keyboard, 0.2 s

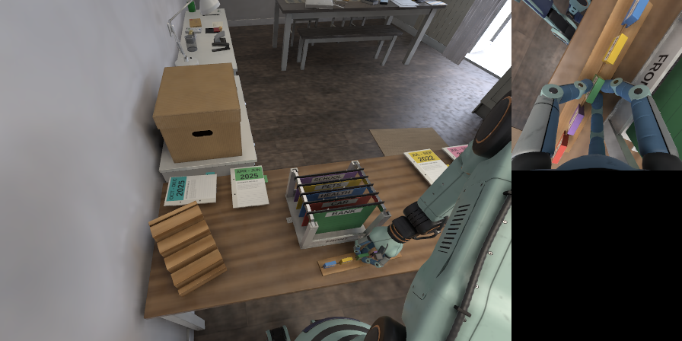R 369 762 258, -33 94 -8, -22 0 98, 12, tips 0 -15 146, 12 7 145, -11 7 145. Base. Camera 1538, 0 77 64, 100 0 0

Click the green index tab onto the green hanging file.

> x2 thumb 0 14 -9 index -15 -9 -12 middle 15 -9 -13
